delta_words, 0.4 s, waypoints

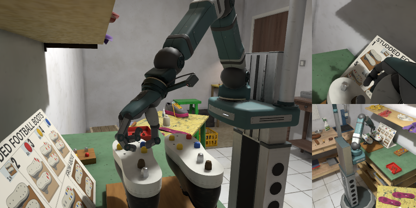R -31 192 455, 10 97 -24, -81 -6 -58, 12, tips 17 28 107, 18 66 108, 6 43 74. Base. Camera 409, 0 19 98, 100 -1 0

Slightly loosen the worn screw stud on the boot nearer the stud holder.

R right 1 down 7 near 1 tipnear 16 cw 17 tipright 9 open 1t500500500i500500500m500500500 B500500500
